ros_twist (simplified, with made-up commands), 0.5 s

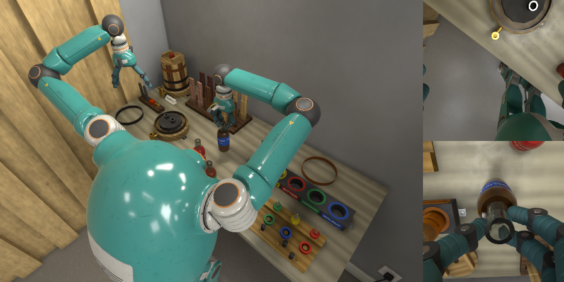R 406 15 1043, 1 0 -100, 18 98 0, 12, tips 0 -12 145, 12 21 146, -12 11 145. L 306 399 1173, 0 0 -100, 42 -91 0, 126, tips 0 75 145, 12 -74 147, -12 -74 147. Base. Camera -219 -379 1726, 55 41 -72, 56 -83 -5

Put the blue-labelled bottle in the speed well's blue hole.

right_twist: {linear: {x: -0.001, y: 0.000, z: 0.094}, angular: {x: 0.00, y: 0.00, z: 0.00}}
right_gripper: {position: 0.000}
right_thumb: {thumb_x: 0.000, thumb_y: 0.005, thumb_z: -0.002}
right_index: {index_x: 0.000, index_y: -0.004, index_z: -0.002}
right_middle: {middle_x: 0.000, middle_y: -0.002, middle_z: -0.001}
left_twist: {linear: {x: 0.000, y: 0.000, z: 0.000}, angular: {x: 0.00, y: 0.00, z: 0.00}}
left_gripper: {position: 0.126}
left_thumb: {thumb_x: 0.000, thumb_y: 0.000, thumb_z: 0.000}
left_index: {index_x: 0.000, index_y: 0.000, index_z: 0.000}
left_middle: {middle_x: 0.000, middle_y: 0.000, middle_z: 0.000}
cmd_vel: {linear: {x: 0.000, y: 0.000}, angular: {z: 0.000}}
